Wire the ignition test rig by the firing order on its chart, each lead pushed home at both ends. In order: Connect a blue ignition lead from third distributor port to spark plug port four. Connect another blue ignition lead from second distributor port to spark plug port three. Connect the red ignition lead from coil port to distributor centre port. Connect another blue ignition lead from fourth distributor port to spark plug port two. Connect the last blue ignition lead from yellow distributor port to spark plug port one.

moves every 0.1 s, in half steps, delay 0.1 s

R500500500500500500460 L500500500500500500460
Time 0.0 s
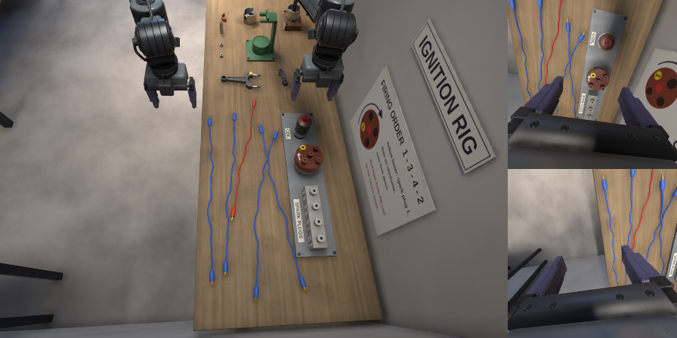C564 R457658374500600500600500504094e422606457 L554651379500600500600500504094e533607464

R494518500500500500460 L499512501500500500460
R483546500500500500460 L497532503500500500460
R458558504499494501500 L487548513500502500460
R431548503493484502500 L476556524499504499460
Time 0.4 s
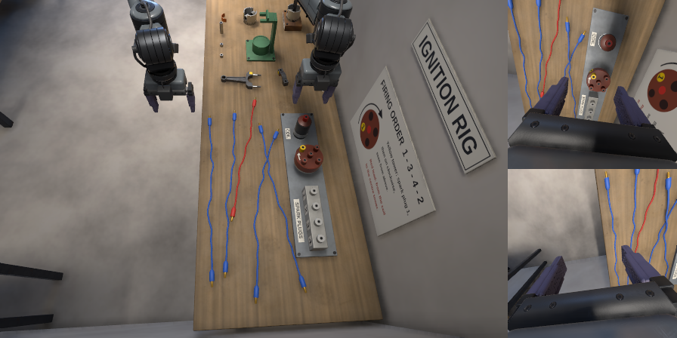C564 R455664374500600500600500505087e422606458 L553656379500600500600500504071e534608465

R425532503489468503460 L469552529494514497464
R438516501486454506463 L471536527489528495500
R448504497483448509500 L475520523486536492500
R450500497483448512500 L472516526486538489500
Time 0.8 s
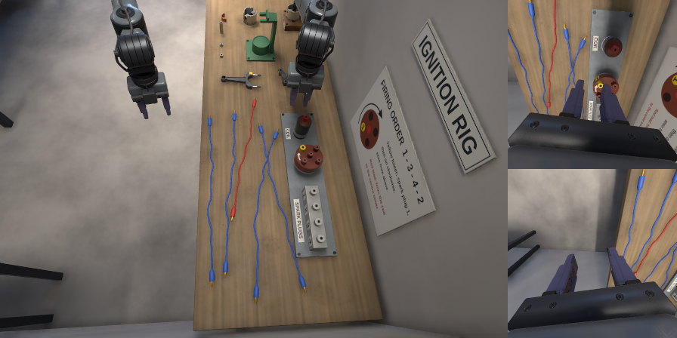C564 R440670374498600491595505531054e414609464 L547665385503600494599496489028e536610475

R449500498485446513500 L471512527487538487500
R449498498486446514500 L472508526487538487500
R449494498485448516500 L471504525488538489500
R450492497485448519500 L469504526490536487500
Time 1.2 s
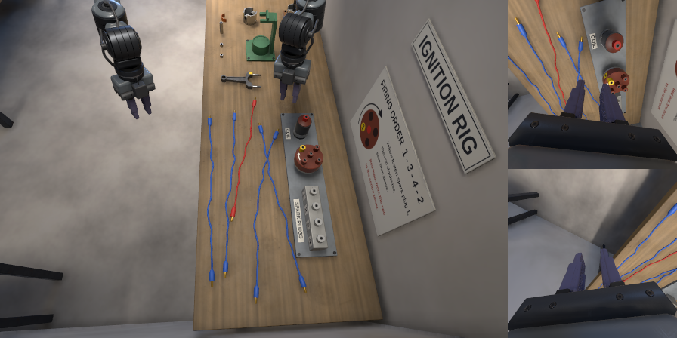C564 R428670374494597477573520565028e402609470 L541667391509598482591484461028e547610487

R449494498488454519500 L469502526490530487500
R450492497489464514500 L475502526493524490500
R465494499494478509500 L482500519497514494500
R484496502
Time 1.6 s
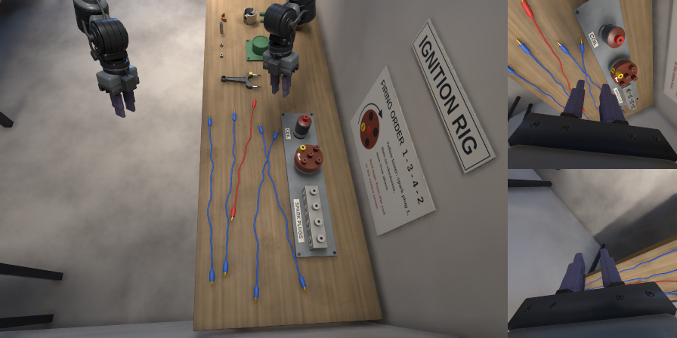C564 R418668373491594466546534582028e387607473 L535668397513596474579474444028e562606491

L500500500
R500500500500500500500
hold
B501499502
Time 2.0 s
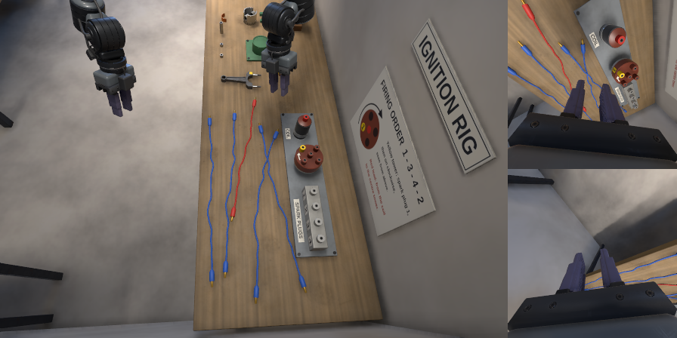C564 R417668374491594466544535583028e385607474 L534668397513596474579474444028e564606492

L500500500 B503496507
B505492514
B508487521
B511483528
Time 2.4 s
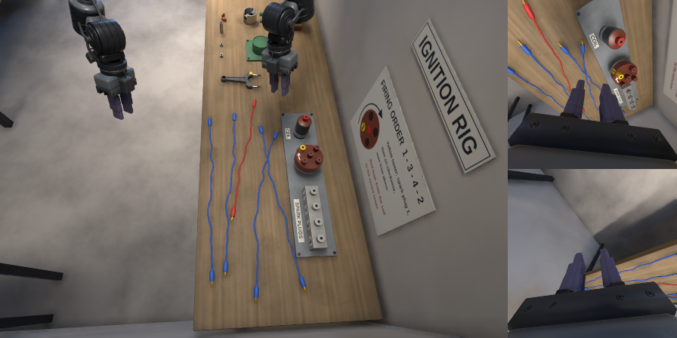C564 R418668370492594465542535584028e384607471 L535668397514596474580474446028e562606492

B514480535
B517477542
B519473548
B521470553
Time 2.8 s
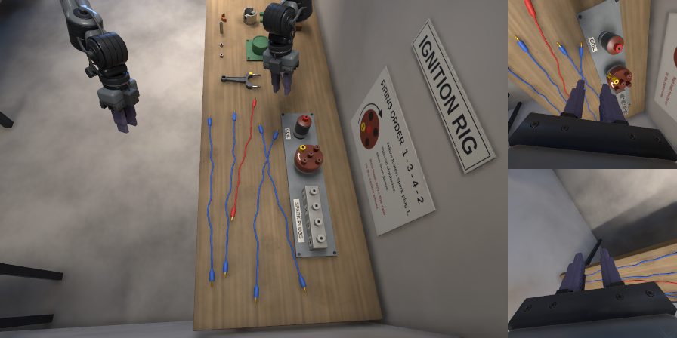C564 R424668358496594465532535588028e379607455 L537668398517596476586474456028e554606496

B524467558
B526464563
B528462567
R500500500 B529460571
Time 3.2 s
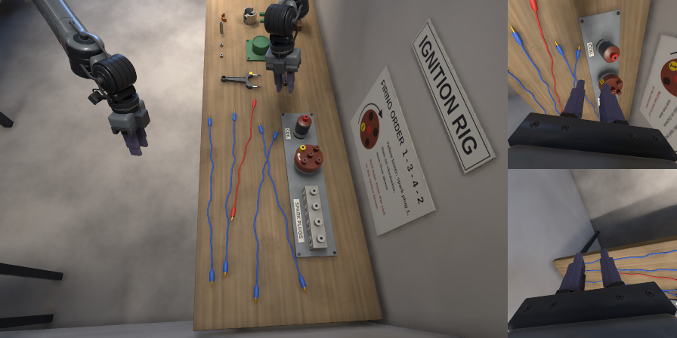C564 R436668339502593465515535593028e374607428 L540668400521596479593474473028e539606499

B531458575
B532457577
B534456579
B534455581
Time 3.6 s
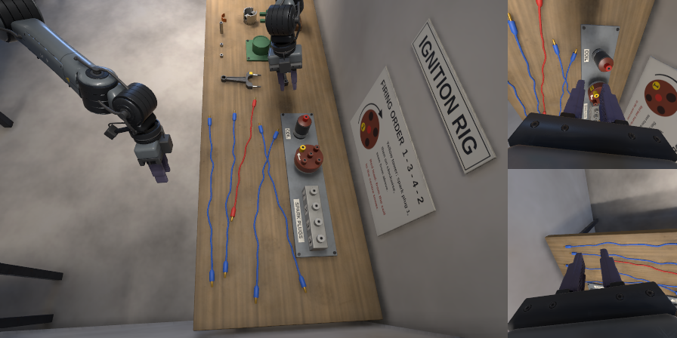C564 R456668320510594466493535594028e375607392 L543668403525596485596474495028e519606499

B534454582
B534454583
B535454583
B535455581
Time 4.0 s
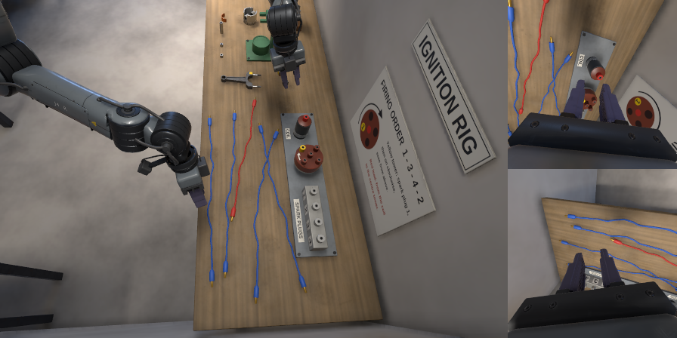C564 R482668305519594470470535589028e385607354 L545668407528596491595474519028e498606494

B534456579
B532456578
B531458576
B530460573
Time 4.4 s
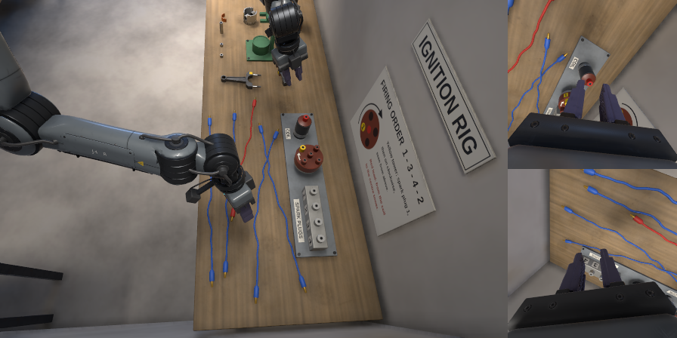C564 R510668296525594475449535579028e405607321 L547668410529596498587474542028e480606484

B529462568
B526464564
B524466559
B522469554
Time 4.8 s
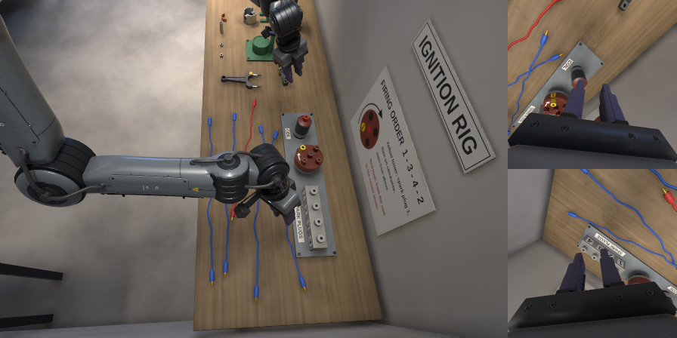C564 R536668295530594481434535566028e428607297 L547668414529596505577474559028e467606472

B520472549
B517476543
B514480536
B511483530
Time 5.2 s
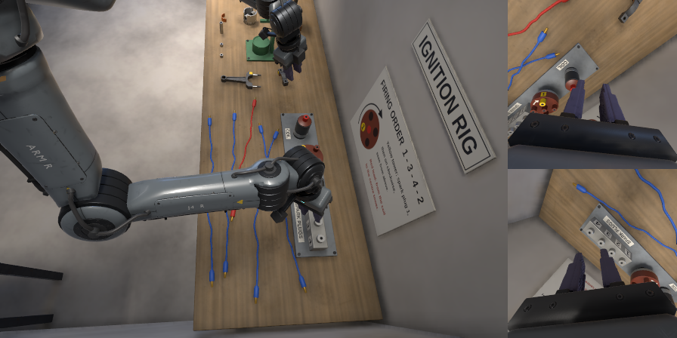C564 R553668297532594486425535556028e447607282 L547668417528596509567474569028e459606461

B509486523
B506490516
B503495509
hold
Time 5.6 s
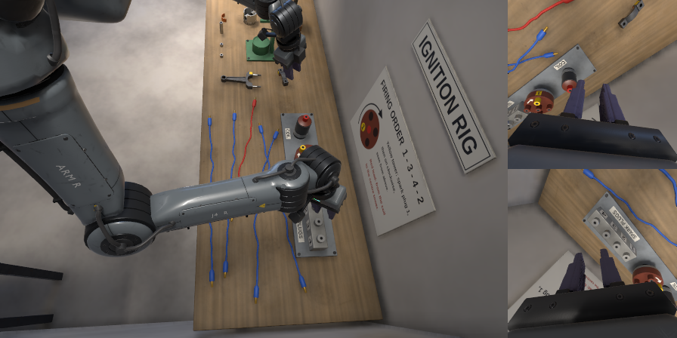C564 R560668299533594488421535551028e457607277 L547668418527596511563474573028e455606456

hold
hold
hold
hold
R500508500e500508500 L500508500e500508500
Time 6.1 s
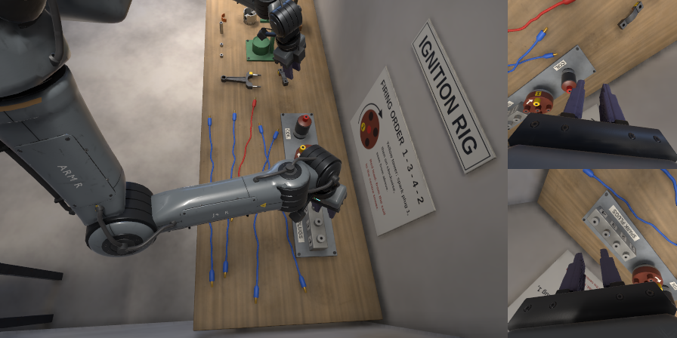C564 R560668299533594488421535551028e458607276 L547668418527596511563474573028e455606456

R500524500e500524500 L500524500e500524500
R500538500e500538500 L500538500e500538500
R500544500e500542500 L500544500e501542501
R500542500e500542500 L500542500e501540501
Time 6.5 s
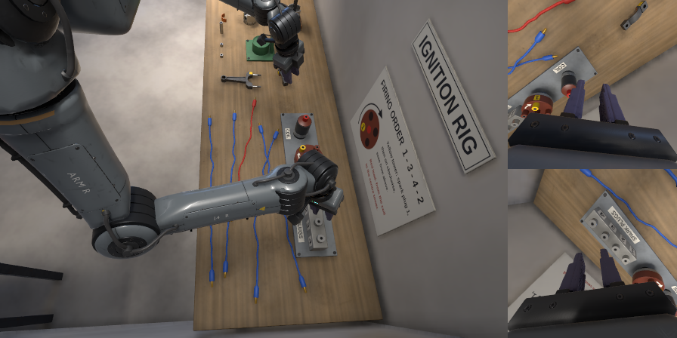C564 R560674299533594488421535551028e458611276 L547674418527596511563474573028e455610456

R500534500e499538501 L500534500e497540497
R500518500e499524501 L500518500e497524497
hold
hold
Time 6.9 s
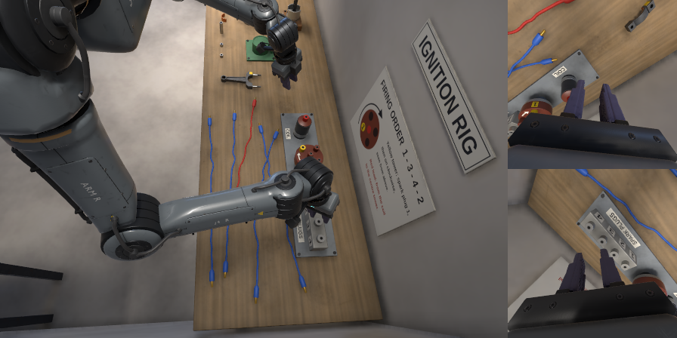C564 R560680299533594488421535551028e457619277 L547680418527596511563474574028e455618456

hold
hold
R495512473496492504500 L484512488503504503500
R492524445492484509500 L470524474504512507500
R490532427489470514500 L458536463507522515500
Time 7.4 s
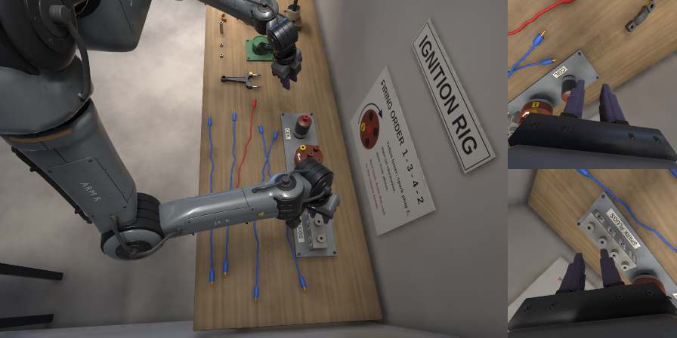C564 R560681297533594488420534549028e457619276 L546681417527596511564474573028e455617456

R489538422485458521500 L453544460512532522500
R489542420483454523500 L453548460513536524500
R489548422485454524500 L455554463512538525500
R489554428486454526500 L458558465510538527500
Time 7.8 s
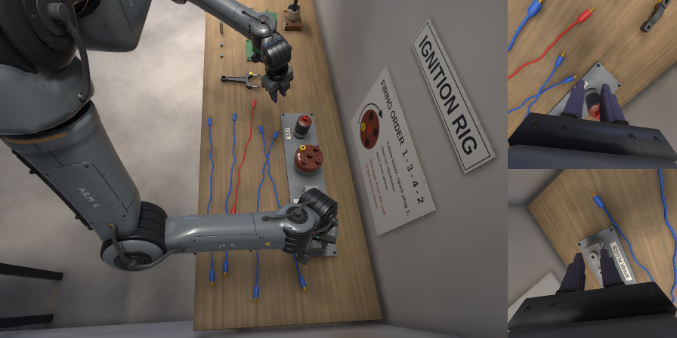C564 R558689280523596485405526520028e461616271 L536690409515598514581479555028e458619453

R490558432488452524500 L461562468508536527500
R490566438491454524500 L467566474506534525500
R489572445493458524500 L470570479505532521500
R494570461496474516500 L481562485503520514500
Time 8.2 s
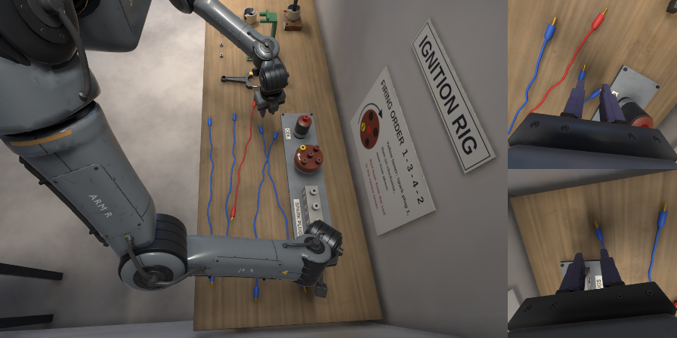C564 R555703265510598482402507483028e472611265 L527704402500598519596494529028e464620445

R495562476499490504500 L489550492
R497536489 L494530497
hold
R501500501
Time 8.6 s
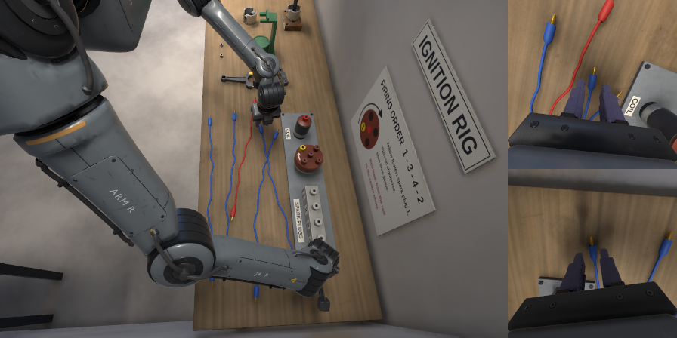C564 R554715259505598482404500471028e481608266 L524715400496598521598500520028e471620442

hold
hold
hold
R497516503497502500500 L500516500
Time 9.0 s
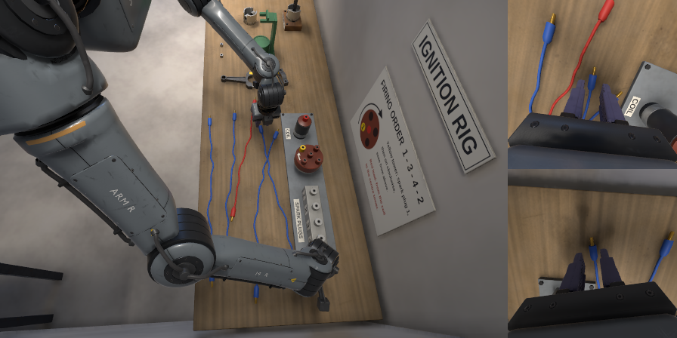C564 R554715259506598482404500471028e481608266 L524715400496598520598500520028e471620443

R497534506497504500500 L499534501500502500500
R499544507499504499500 L500542503
R501542501499504499500 L503542500
R500536500 L500534497
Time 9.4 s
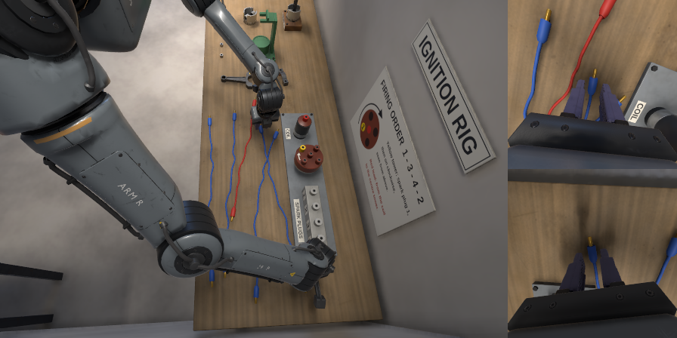C564 R554721260506598480404500473028e484609270 L524721400496598521598500519028e474620442

R500526500 L499526499
R499514501 L500514500
hold
hold
